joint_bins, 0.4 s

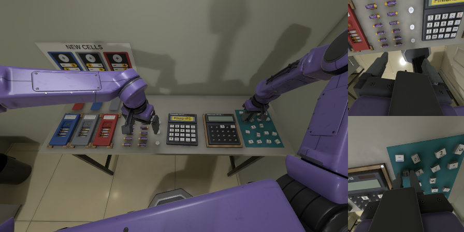R joints 134 28 -19 98 1 -35 -7, 441 -482 29, -1 0 -100, -18 -98 0, 23. L joints 125 24 61 113 93 80 -157, 409 43 182, 0 0 -100, -50 -87 0, 94. Torso joints 747. Base. Camera 121 -16 649, 55 -12 -83, -21 -98 0

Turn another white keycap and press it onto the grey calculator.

124 130 130 125 128 129 127 62 128 127 128 127 128 128 128 255 128 128 128 128
